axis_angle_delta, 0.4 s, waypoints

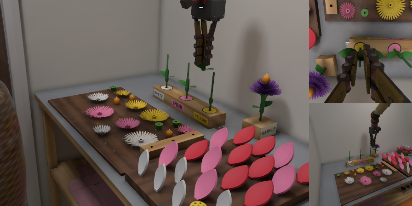R 718 -235 219, 0 -1 -100, 30 95 -1, 11. Camera -208 -734 489, 75 55 -37, 60 -80 3

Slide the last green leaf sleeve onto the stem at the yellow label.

position: 3.9 -1.7 -0.8; rotation: 0.09 0.12 0.99 1.0; gripper: 0.9
